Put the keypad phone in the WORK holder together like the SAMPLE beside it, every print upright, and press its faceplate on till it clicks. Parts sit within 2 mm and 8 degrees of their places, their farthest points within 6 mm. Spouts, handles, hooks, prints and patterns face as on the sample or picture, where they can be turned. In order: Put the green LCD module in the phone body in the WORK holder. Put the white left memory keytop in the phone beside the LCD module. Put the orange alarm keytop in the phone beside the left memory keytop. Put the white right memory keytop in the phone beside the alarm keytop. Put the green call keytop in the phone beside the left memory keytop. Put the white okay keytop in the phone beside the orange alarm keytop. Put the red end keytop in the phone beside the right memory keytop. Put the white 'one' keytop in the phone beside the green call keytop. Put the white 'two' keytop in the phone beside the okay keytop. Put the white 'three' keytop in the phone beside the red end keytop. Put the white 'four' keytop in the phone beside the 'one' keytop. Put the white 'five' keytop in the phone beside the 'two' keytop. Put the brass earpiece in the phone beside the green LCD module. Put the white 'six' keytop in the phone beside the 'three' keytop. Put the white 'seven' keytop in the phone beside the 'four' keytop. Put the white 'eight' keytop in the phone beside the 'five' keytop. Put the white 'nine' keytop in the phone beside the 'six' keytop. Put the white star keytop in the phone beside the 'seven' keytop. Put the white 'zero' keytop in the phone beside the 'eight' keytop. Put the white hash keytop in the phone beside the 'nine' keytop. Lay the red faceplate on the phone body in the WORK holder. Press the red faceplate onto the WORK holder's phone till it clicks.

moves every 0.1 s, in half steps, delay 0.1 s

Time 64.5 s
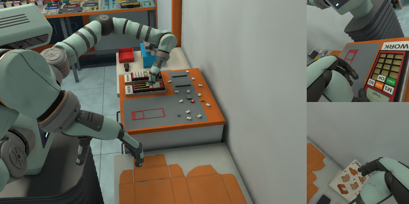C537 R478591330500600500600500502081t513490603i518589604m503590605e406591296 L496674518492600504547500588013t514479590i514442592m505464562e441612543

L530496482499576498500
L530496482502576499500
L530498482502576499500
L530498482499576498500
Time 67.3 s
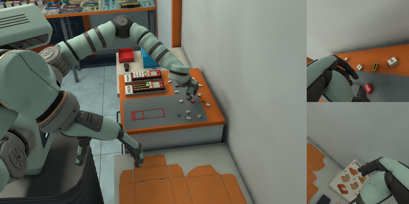C537 R478590330500600500600500502081t513490603i518589604m503590605e406591296 L537681497504600497447500415013t514479590i514442592m505464562e466603513

L496504501
L496512499
L498514499
L500514500
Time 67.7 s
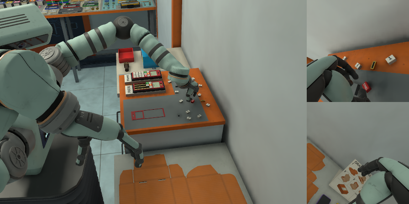C537 R478590330500600500600500502081t513490603i518589604m503590605e406591296 L537683496504600497447500415013t514479590i514442592m505464562e466604513

L498512501
L498508501
hold
L499500502
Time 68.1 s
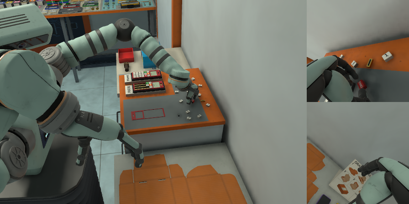C537 R478590330500600500600500502081t513490603i518589604m503590605e406591296 L537686496504600497447500415013t514479590i514442592m505464562e467606513

hold
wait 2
Lt501495500i501505500
hold
Li501505500
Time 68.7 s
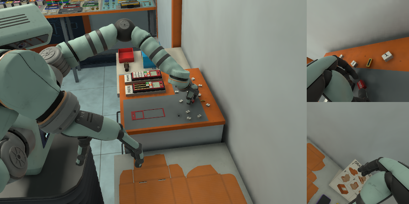C537 R478590330500600500600500502081t513490603i518589604m503590605e406591296 L537686496504600497447500415012t514478590i514443592m505464562e467606513

Lt500498500i500505500
Lt500499500i500505500
Lt500499500i501505500
Lt500502500i500501499
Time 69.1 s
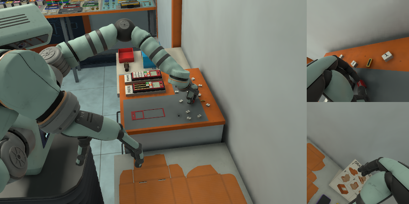C537 R478590330500600500600500502081t513490603i518589604m503590605e406591296 L537686496504600497447500415005t515474591i515449592m505464562e467606513

Lt500499499i500502498m500500499
L496496501m500500498
L496494501t500498499i500503499m500500497
L491484504499496498500
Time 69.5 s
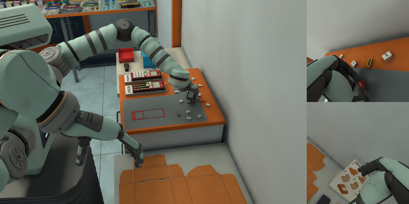C537 R478590330500600500600500502081t513490603i518589604m503590605e406591296 L537686496504600497447500415005t515475590i515451591m505464561e467606513

L478472510499492498500m500500498
L456462520500484500500m500500498
L432456530500474500500
L411458538499466498500
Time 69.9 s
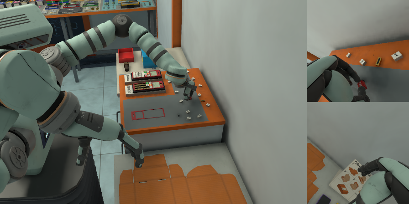C537 R478590330500600500600500502081t513490603i518589604m503590605e406591296 L533681498505600498453500412005t515475591i515451592m505464559e464601516

L396466546498458499500
L389476550498456501500
L387488550500456500500
L392498547500456500500
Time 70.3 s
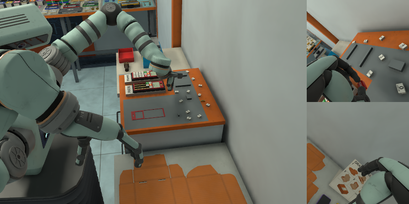C537 R478590330500600500600500502081t513490603i518589604m503590605e406591296 L511674508508600498480500402005t515475591i515451592m505464558e453593526

L404502542500460500500
L422508533500468500500
L446516523501478502500
L469516514501488502500
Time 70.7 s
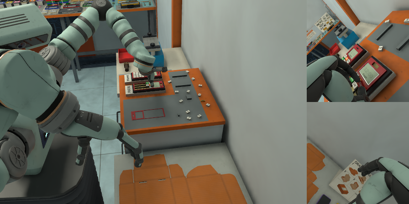C537 R478590330500600500600500502081t513490603i518589604m503590605e406591296 L491675516510600500508499400005t515475591i515451592m505464558e442592535

L487510506
L494504502
hold
hold
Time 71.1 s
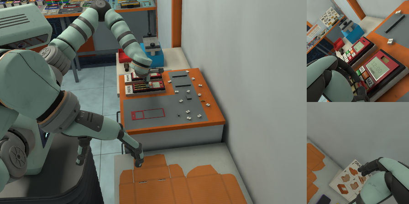C537 R478590330500600500600500502081t513490603i518589604m503590605e406591296 L487678518509600501514500401005t515475591i515451592m505464558e442593536

L498498501
hold
hold
L499498502500496500500
L499500504500494500500
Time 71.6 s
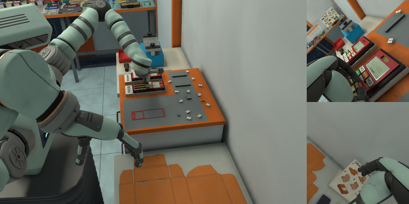C537 R478590330500600500600500502081t513490603i518589604m503590605e406591296 L487678518509600501514500401005t515475591i515451592m505464558e442593536

L499502502
L498504501
L498504501
L498504501
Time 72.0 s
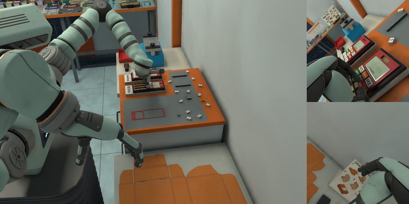C537 R478590330500600500600500502081t513490603i518589604m503590605e406591296 L487679519509600501516500401005t515475591i515451592m505464558e442594536

hold
L498502501
hold
hold
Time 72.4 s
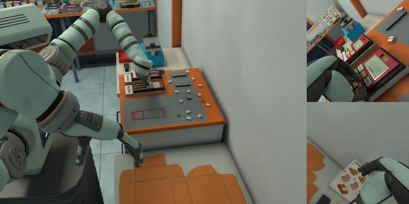C537 R478590330500600500600500502081t513490603i518589604m503590605e406591296 L487680519509600501516500401005t515475591i515451592m505464558e443594536

hold
L498496501i500501499
L498494501t501500500i500501500
Lt500501500i500499500
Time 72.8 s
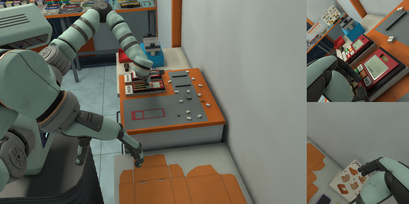C537 R478590330500600500600500502081t513490603i518589604m503590605e406591296 L487680519509600501516500401005t515475590i515450592m505464558e443594536

L498494501t500502500i500498500
L503490497500502500500t499503500i499497500
L511486493500506500500i499494500m500500502
L533476485500514500500t500501500m500500503
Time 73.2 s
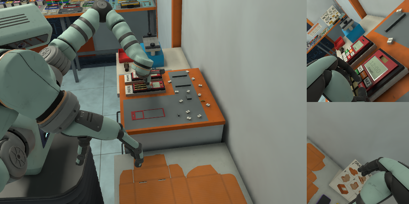C537 R478590330500600500600500502081t513490603i518589604m503590605e406591296 L488679518509600501515500401008t515477590i515448592m505464558e443594536

L557470474500522500500m500500504
L582476464500532500500t500499500
L598486457501540502500
L607494451501544502500
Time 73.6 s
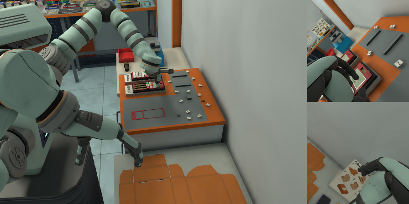C537 R478590330500600500600500502081t513490603i518589604m503590605e406591296 L503674512508600500495500400011t514477591i514444592m505464562e448592530

L611496450500544500500
L609498452499544498500
L609500452499546498500
L608508453500546500500
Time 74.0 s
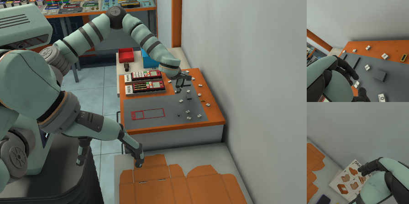C537 R478590330500600500600500502081t513490603i518589604m503590605e406591296 L528674501505600498463500407010t514477591i514444592m505464562e460595519

L604518454500544500500
L589526460499536498500
L568528470501528496500
L541520483501518496500
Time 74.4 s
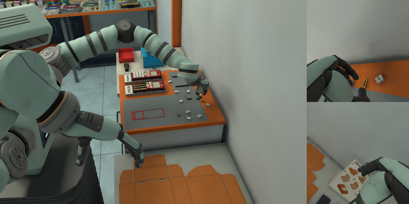C537 R478591329500600500600500502081t513490603i518589604m503590605e406591296 L549679491503600497438499422010t514477591i514444592m505464562e469605507

L517510495499510498500
L504504501
hold
hold
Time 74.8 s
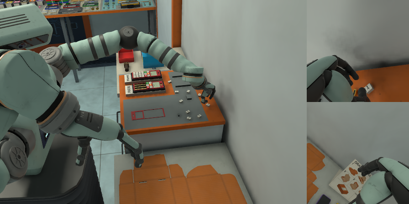C537 R478590330500600500600500502081t513490603i518589604m503590605e406591296 L553681489504600497432500426010t514477591i514444592m505464562e472610504

hold
hold
hold
L497496503
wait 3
L498504501
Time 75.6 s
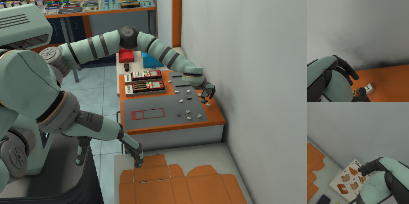C537 R478590330500600500600500502081t513490603i518589604m503590605e406591296 L553681489504600497432500426010t514477591i514444592m505464562e472610504

L498512499
L498514499
L498514501
L498512501
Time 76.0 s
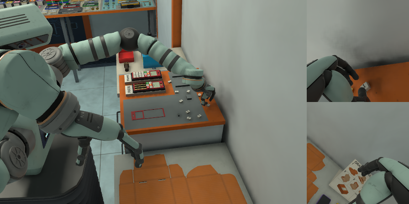C537 R478590329500600500600500502081t513490603i518589604m503590605e406591296 L553684489504600497432500426010t514477591i514444592m505464562e472612503

L496508501
hold
L499500502
L499498502
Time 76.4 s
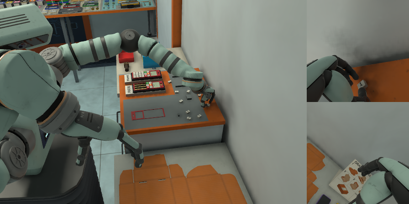C537 R478590330500600500600500502081t513490603i518589604m503590605e406591296 L553686489504600497432500426010t514477591i514444592m505464562e472613503

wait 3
Lt500495500i500505500
hold
Li501505500
Li501506500
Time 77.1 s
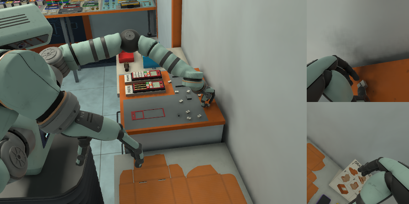C537 R478590329500600500600500502081t513490603i518589604m503590605e406591296 L553686489504600497432500426006t514474591i515447592m505464562e472613503

Li501506500
Lt500499500i500506500
Lt500503500i500501499
Lt500500499i500502498m500500499
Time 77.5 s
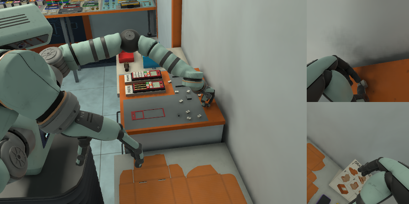C537 R478590329500600500600500502081t513490603i518589604m503590605e406591296 L553686489504600497432500426002t514473591i515452593m505464562e472613503

L496496501m500500498
L496492501t501497499i501503499
L487482507500504500500m500500498
L472468518500508500500m500500498
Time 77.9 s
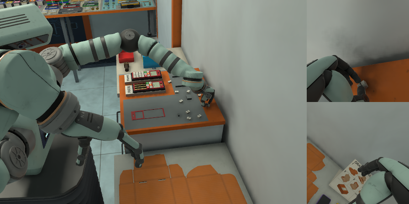C537 R478590330500600500600500502081t513490603i518589604m503590605e406591296 L553686489504600497432500426002t514474590i516453591m505464560e472613503

L446458531499514498500t500497499m500500498
L417452547498520499500
L397458558498526501500
L387470565498530501500
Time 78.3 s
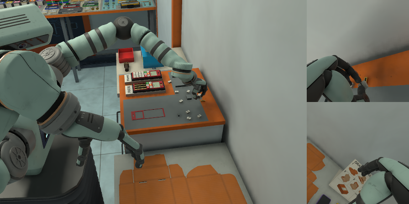C537 R478591329500600500600500503081t513490603i518589604m503590605e406591296 L542678495505600496425501434002t515474591i516454592m505464558e464603517

L383482566498532501500
L382492564499532502500
L382498564499532502500
L383500566498532501500
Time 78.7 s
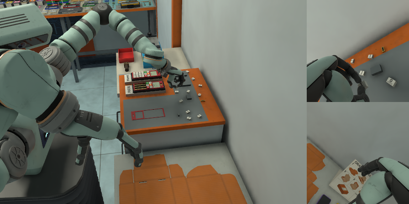C537 R478590330500600500600500502081t513490603i518589604m503590605e406591296 L518673509505600494412501453002t514474591i516454592m505464558e440597540

L386500563496530501500
L390502560499528502500
L409506549499524502500
L437516535499518502500
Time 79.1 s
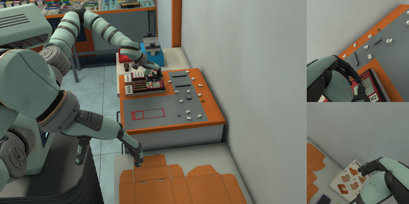C537 R478590330500600500600500502081t513490603i518589604m503590605e406591296 L493674522503600492403501474002t514474591i516454592m505464558e408603553

L462518522501510502500
L484514508501504502500
L494506502
hold
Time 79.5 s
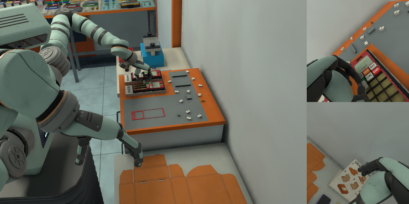C537 R478590330500600500600500502081t513490603i518589604m503590605e406591296 L484678527502600491401500483002t514473591i516454592m505464558e396606553

hold
hold
hold
hold
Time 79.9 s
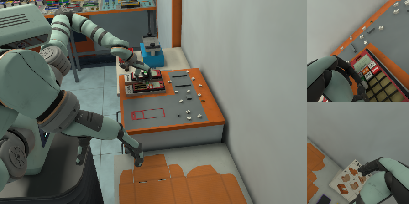C537 R478590330500600500600500502081t513490603i518589604m503590605e406591296 L483678527502600491401500483002t514473591i516454592m505464558e396606553

hold
L499498498
hold
hold
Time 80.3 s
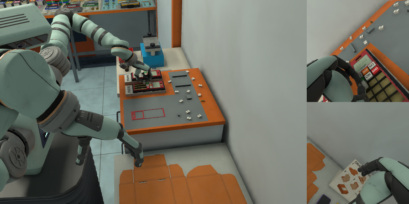C537 R478590330500600500600500502081t513490603i518589604m503590605e406591296 L484678527501600491401500483002t514473591i516454592m505464558e396606553

L498496501
hold
L499498502499498498500
L499500502500494500500
L498502501500496500500
L498502501
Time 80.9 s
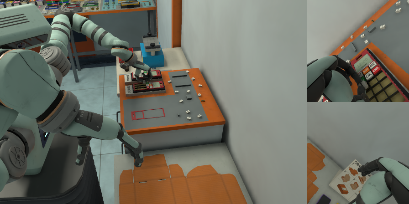C537 R478590330500600500600500502081t513490603i518589604m503590605e406591296 L484678527502600491402500481002t514473591i516454592m505464558e397606553

L498502501
L498502501
L498502501
L498502501
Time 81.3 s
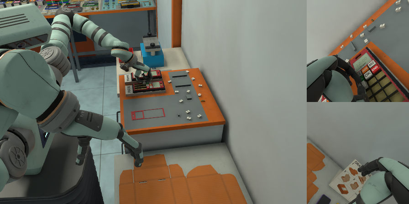C537 R478590330500600500600500502081t513490603i518589604m503590605e406591296 L484679527502600491402500481002t514473591i516454592m505464558e397606553

hold
L498498499
hold
hold
